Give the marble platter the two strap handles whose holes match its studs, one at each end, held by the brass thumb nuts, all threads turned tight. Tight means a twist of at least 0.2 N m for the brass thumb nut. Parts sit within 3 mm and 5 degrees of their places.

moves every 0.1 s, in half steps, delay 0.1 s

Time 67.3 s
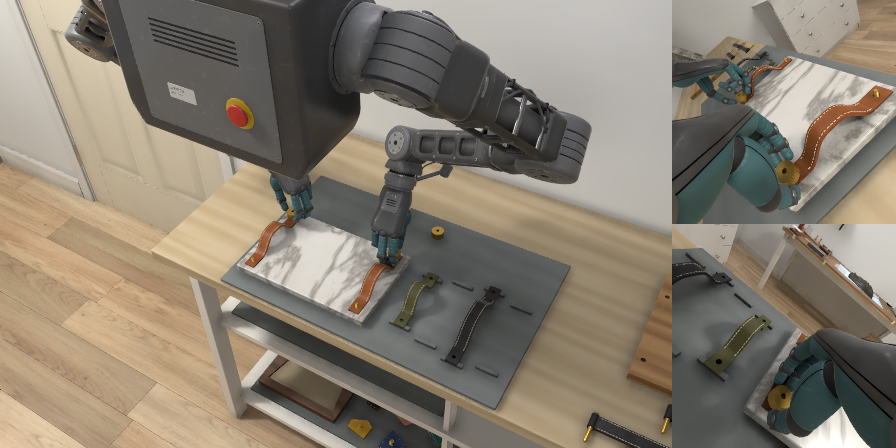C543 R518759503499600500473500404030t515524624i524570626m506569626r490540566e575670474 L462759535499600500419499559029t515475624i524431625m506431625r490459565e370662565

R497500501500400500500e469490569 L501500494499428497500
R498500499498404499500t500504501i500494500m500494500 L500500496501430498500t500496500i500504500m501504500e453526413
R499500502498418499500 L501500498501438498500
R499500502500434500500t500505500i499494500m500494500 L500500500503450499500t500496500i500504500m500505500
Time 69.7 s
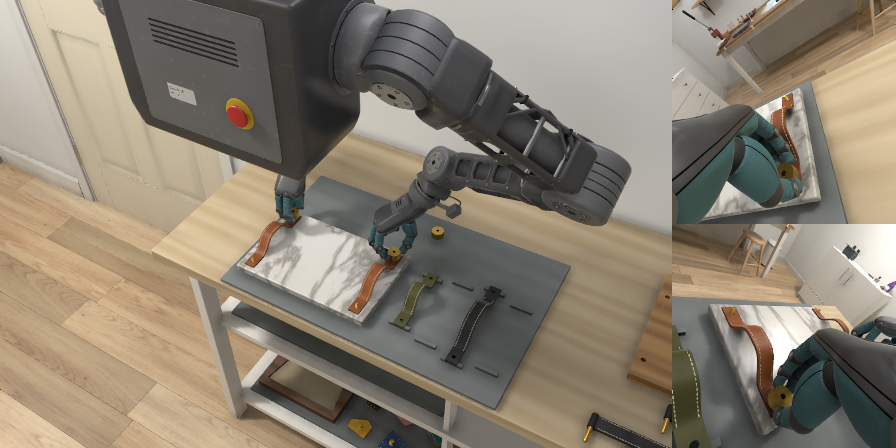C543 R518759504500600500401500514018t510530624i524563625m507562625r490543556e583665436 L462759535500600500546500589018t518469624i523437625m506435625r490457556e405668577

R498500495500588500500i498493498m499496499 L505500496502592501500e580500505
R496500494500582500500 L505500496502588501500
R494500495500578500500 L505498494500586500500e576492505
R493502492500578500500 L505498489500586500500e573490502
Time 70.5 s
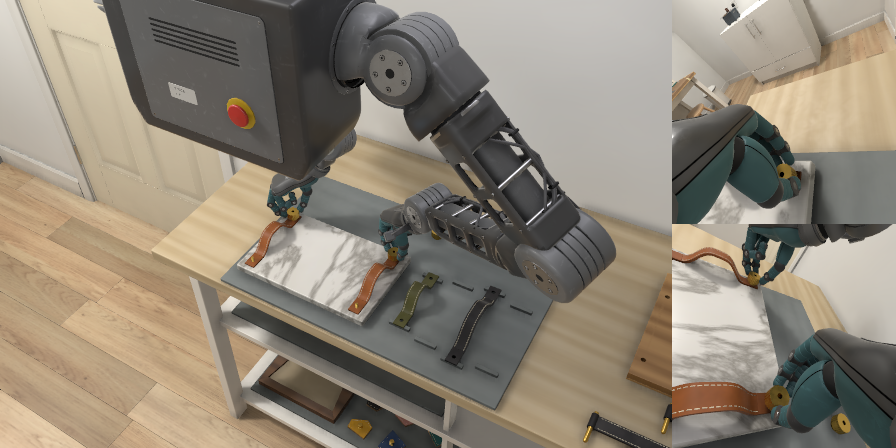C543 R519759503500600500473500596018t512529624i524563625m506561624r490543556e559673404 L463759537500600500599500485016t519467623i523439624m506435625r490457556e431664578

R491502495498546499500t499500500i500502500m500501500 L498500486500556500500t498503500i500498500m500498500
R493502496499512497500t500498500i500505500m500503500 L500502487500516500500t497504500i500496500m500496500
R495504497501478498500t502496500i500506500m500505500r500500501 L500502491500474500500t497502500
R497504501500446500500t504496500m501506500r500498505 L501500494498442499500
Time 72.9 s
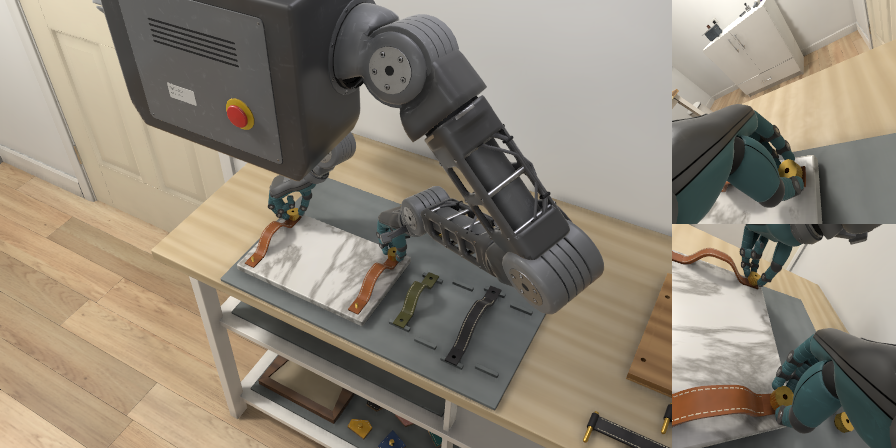C543 R518759502499600500470500595016t508531623i525560625m506565625r490542557e557673404 L462759534500600499597500477016t522469624i524436626m505440625r490457556e432665577

R501500503501550498500t514520494m500490497r500501499 L501500503503540499500t491480492r500499500
R503500504501538498500t512515496i498495498m499492497 L503500504503530499500t495485495i498511496m501505497
R504500502501522498500t504506499i499498500m499496499 L502500505500518500500t497494498i499504499m500502499r499500500
Rt500499500i500501500m500500499r500499501 L504498506500508500500t500501500i500499500m500499500r500501500
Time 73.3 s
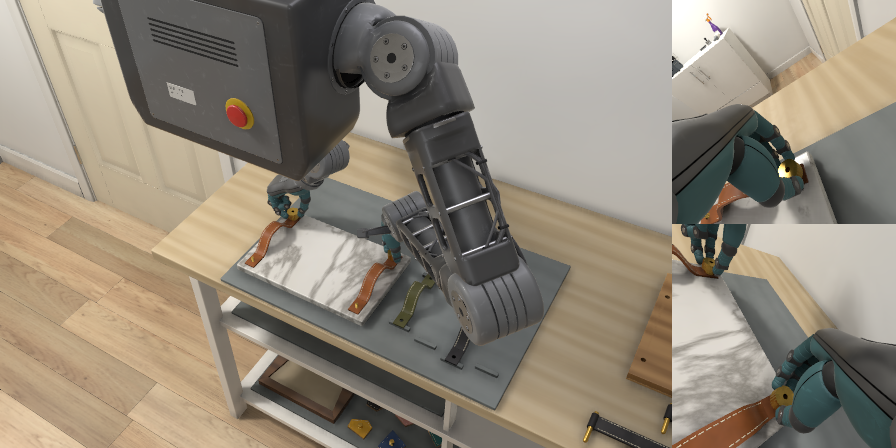C543 R518759502500600500500500600017t507531623i525560625m506566625r490543556e541676397 L462759534500600500589500454016t523469624i524435626m505441624r490457556e436663577

Rt501497500i500503500m500502499 Lt499503500i500497500m500496500
Rt501495500i500505500m500504500 Lt499504500i500495500m500494500
Rt505493500i500508500m500506500r500499504 Lt496506501i500495500m501491501r500501504
R499498502t506495501i499508500m500503500r500499505 Lt495504501i500497500m501492501r500501505
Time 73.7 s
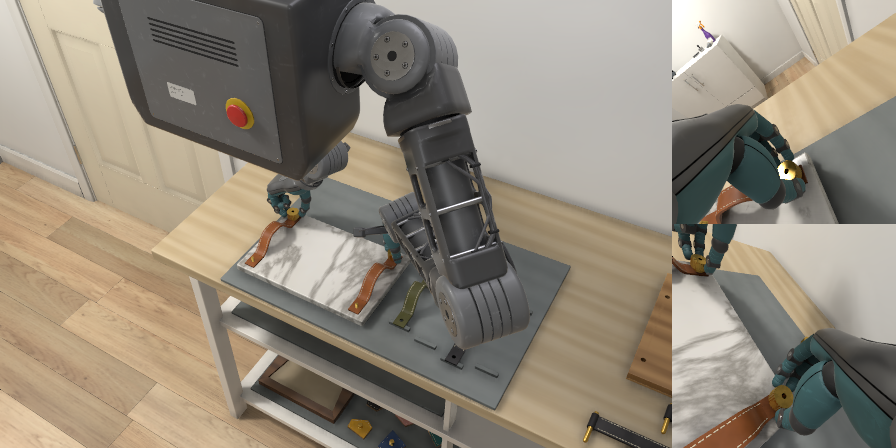C543 R519759502501600500502500600025t508527623i525565625m506570625r490542557e540676397 L463759535500600500588500452025t522473624i524431626m505435624r490458556e436663577

Rt505495501i499507500m500502500r500498506 L499498497t495505501i500497500m501492501r500501505
R497492501t503496500i499505500m500502500r500499505 L499490497t496505500i500496500m501495500r500501505
R500482500t502497500r500500504 L503478499500498500500i500497500r500501505
R504468500499492502500 L513454502500488500500
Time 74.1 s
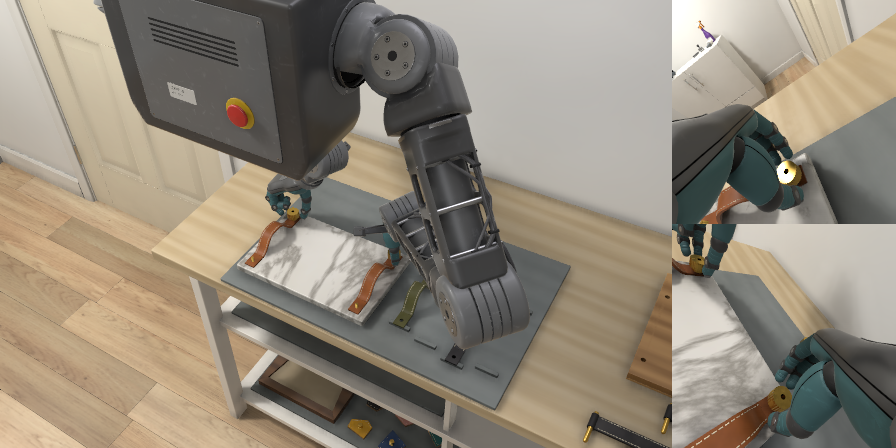C543 R519758502500600500502500600038t514521624i524574625m507573625r490540564e540676396 L463758535500600500588500452038t516480625i524426626m506426625r490459563e436662578

R510458503499480502500 L526432502500476500500
R522460509500462500500r500500501 L547424504500458500500
R529472510500448500500 L566428507500442500500e518470514
R536486509500436500500 L577448508500432500500e528476507
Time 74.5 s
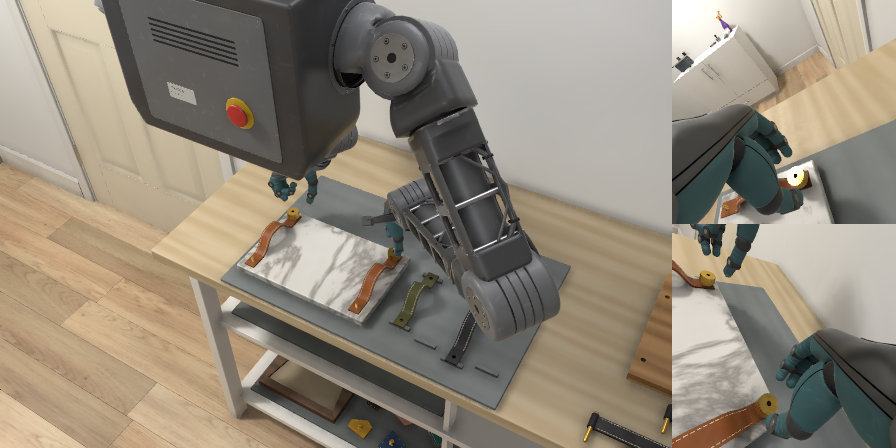C543 R521750503500600500484500599040t514519624i524574625m507574625r490540566e559670401 L469744535500600500596500472040t515481625i524426626m506425625r490460566e436658581

R539496511500432500500 L580468507498430499500e523492498
R542502510500430500500 L576488505498430499500
R541502512499430502500e576458575 L576496505498428499500
R545502514499428502500e551474567 L580498507500428500500
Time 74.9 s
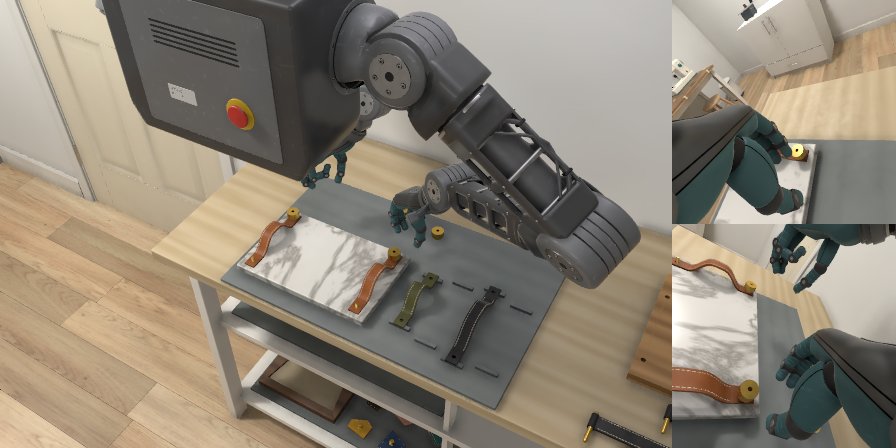C543 R528749506501600500440500580040t514519624i524574625m507574625r490540566e581660417 L485739537500600500598500522040t515481625i524426626m506425625r490460566e441658579

R542502515499426502500 L581498508500426500500
R541500516500422500500 L584504507499424497500
R538500517500420500500 L586512508499422497500
R541500516499420502500 L585526510499422497500
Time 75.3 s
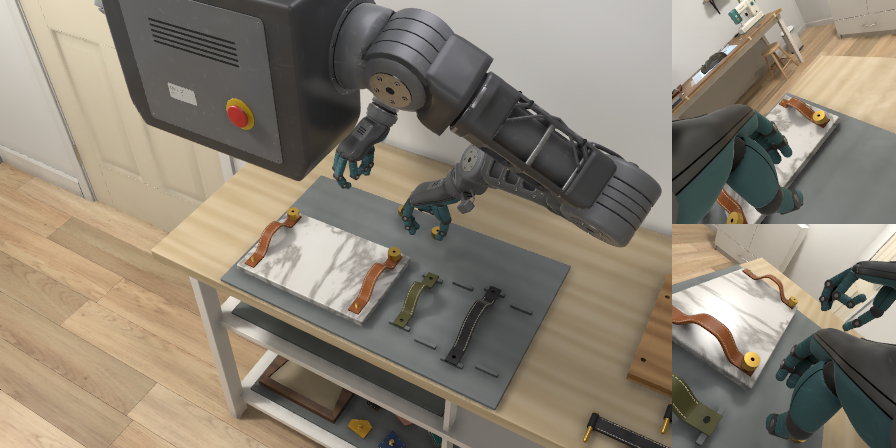C543 R537749509501600500408501538040t514519624i524574625m507574625r490540566e586660429 L503739538500600500572500569040t515481625i524426626m506425625r490460566e444662575

R542500515499420502500 L583548509501424498500
R543500517500420500500 L577568508501430498500
R541500516500420500500 L564580506501442498500
R544502516500420500500 L545576505501458498500
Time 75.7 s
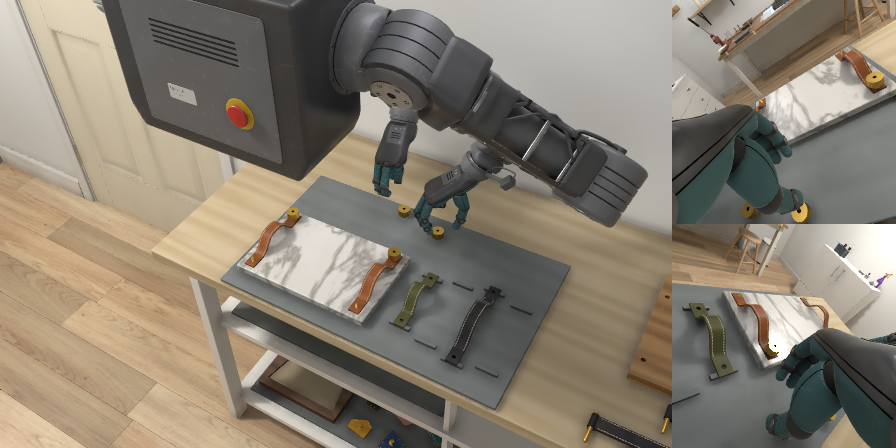C543 R546749512500600500402500482040t514519624i524574625m507574625r490540566e585664443 L519750540499600500528500596040t515481625i524426626m506425625r490460566e450668566

R542502515500422500500 L526556502501476498500
R538508513500430500500 L511532501502490496500
R529522510498446499500 L504514502
R519532507499462497500
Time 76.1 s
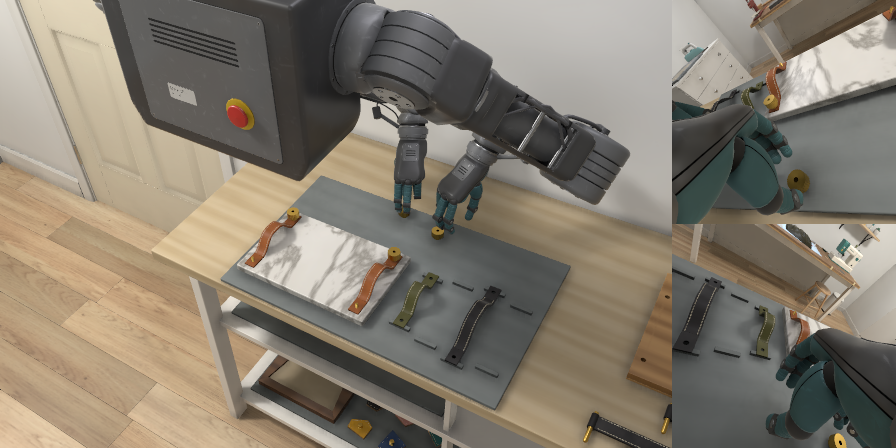C543 R554750515499600500424500435040t514519624i524574625m507574625r490540566e584666456 L524760540500600500512500599040t515481625i524426626m506425625r490460566e453671561

R509530505501480498500
R505520503500492500500
R503510499500498500500
hold
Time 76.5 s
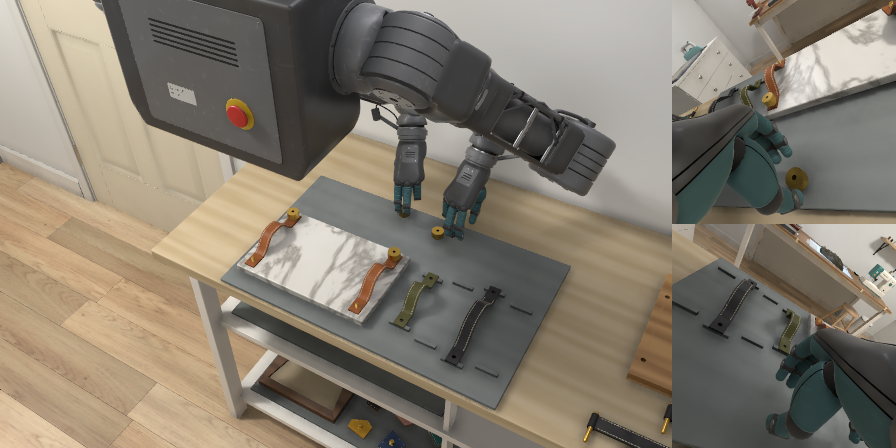C543 R556756516499600500433499426040t514519624i524574625m507574625r490540566e582667460 L524760540500600500512500599040t515481625i524426626m506425625r490460566e453671561

hold
hold
L500502500
L500506500t500495500i500505500m500505500
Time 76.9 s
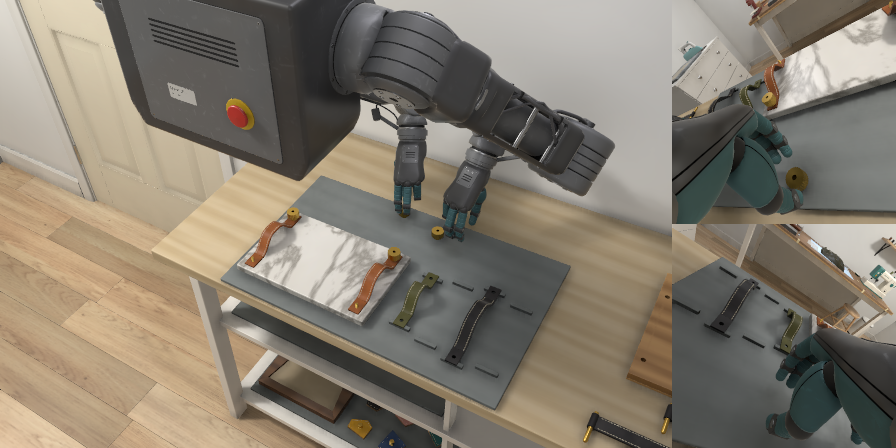C543 R556756516500600500433500426040t514519624i524574625m507574625r490540566e582667460 L524760540501600500513499599040t515481625i524426626m506425625r490460566e453671561

L500514500i500503500m500502500
L500520500i500503500m500504500
L500522500t500496499i500503499
L500520500t499500500i500501500
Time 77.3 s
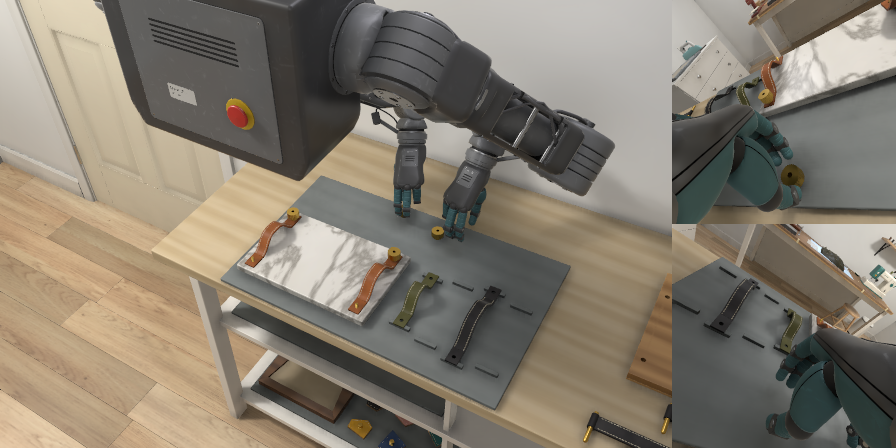C543 R556756516500600500433500426040t514519624i524574625m507574625r490540566e582667460 L524764540500600500513500599030t516476624i524430625m506430625r490460566e454672559

L500516500
L502510501
L502506501
L500502500
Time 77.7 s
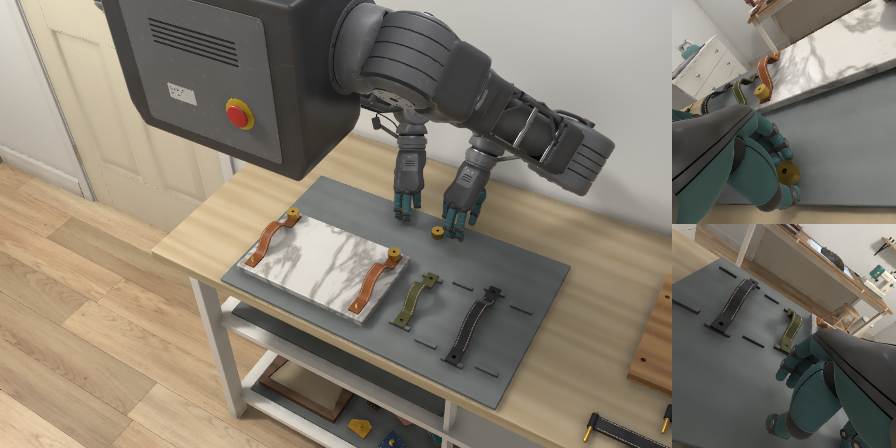C543 R556756516500600500433500426040t514519624i524574625m507574625r490540566e582667460 L524766540500600500513500599031t515476625i524430626m506430625r490460566e456672557

hold
Lt500495500i500506500m500505500
hold
Lt500494500i500506500m500505500
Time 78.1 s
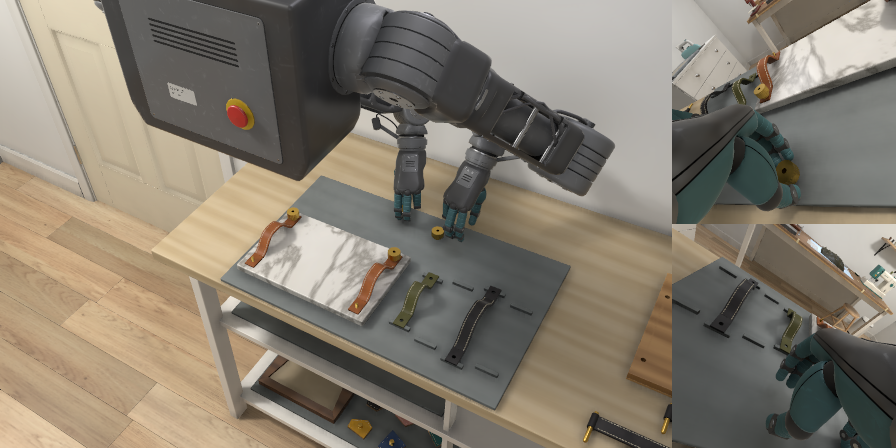C543 R556756516500600500433500426040t514519624i524574625m507574625r490540566e582667460 L524766540501600500513500599023t515473625i524434626m506434625r490460566e456672557

Lt500495500i500506500m500505500
Lt500499500i500502500m500501500
Lt501494498i499503499m500502499r500500499
Lr500500497
Lt501492498i499505499m500504499
